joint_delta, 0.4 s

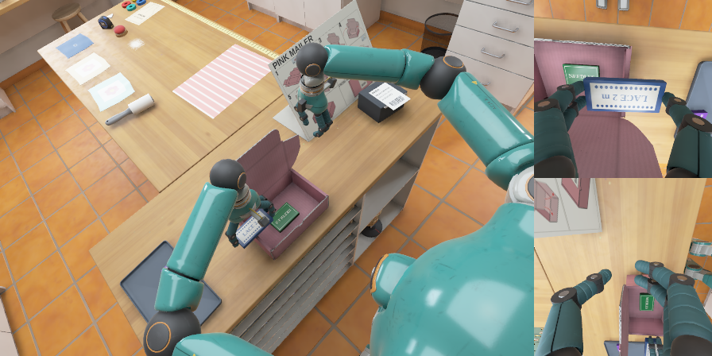R joints 96 54 -55 81 85 -103 -134, 574 -202 1024, 9 -2 -100, -100 -1 -9, 32, tips 0 -25 145, 12 25 147, -12 24 147. L joints 93 50 -59 97 89 -100 -22, 493 118 968, -1 1 -100, -2 100 1, 105, tips 0 64 146, 12 -59 147, -12 -58 147. Torso joints 452. Base. Camera 126 224 1697, 51 -26 -82, -66 -73 -18

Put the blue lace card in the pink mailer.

R501500501500500500500501t500500500i500501500m500500500 L545355476394469504536485t500485502i500510502m500513501 B500500500
